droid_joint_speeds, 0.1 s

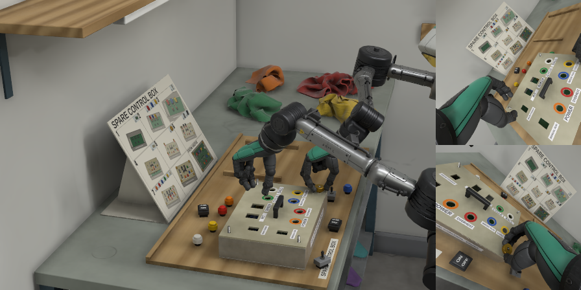R joints 114 4 -94 105 64 -91 102, 438 131 90, 0 0 -100, 100 -1 0, 15, tips 8 32 123, 25 60 124, 6 64 125, -10 42 56, -22 42 51. L joints 110 79 -78 99 100 -72 -9, 540 360 183, 0 0 -100, -88 48 0, 30, tips 15 -24 124, 23 -69 126, 7 -69 125, -10 -40 66, -22 -39 59. Torso joints 168. Base. Camera 162 1782 898, 29 -88 -38, -95 -31 -2

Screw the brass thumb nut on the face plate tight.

[-0.02, -0.21, 0.01, -0.22, 0.07, -0.34, 0.43, 1.00, 0.000, 0.000, 0.000, 0.000, 0.000, 0.000, 0.000, 0.000, 0.000, 0.000, 0.000, 0.000, 0.000, 0.000, 0.000, -0.01, 0.01, 0.00, -0.02, 0.02, 0.01, -0.03, 0.68, 0.000, 0.000, 0.000, 0.000, 0.000, 0.000, 0.000, 0.000, 0.000, 0.000, 0.000, 0.000, 0.000, 0.000, 0.000, 0.000, 0.000, -0.002, -0.01]
